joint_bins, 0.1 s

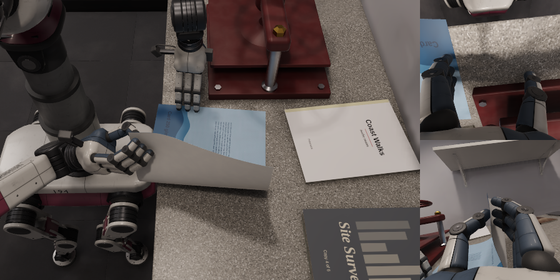R joints 150 120 -43 127 -110 88 39, 311 -328 174, 86 -15 48, -11 -99 -11, 0, tips 0 -6 143, 23 11 147, 0 11 145, -23 12 147. L joints 60 10 98 98 60 99 165, 409 -32 20, 1 5 -100, 17 98 5, 126, tips 0 76 145, 23 -74 147, 0 -74 146, -23 -74 146. Torso joints 326. Camera 431 -799 856, 2 57 -82, 100 -2 1

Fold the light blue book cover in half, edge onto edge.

130 131 126 130 122 116 105 0 128 128 128 128 128 128 128 128 128 128 128 128 128 128 128 128 128 128 128 255 128 128 128 128 128 128 128 128 128 128 128 128 128
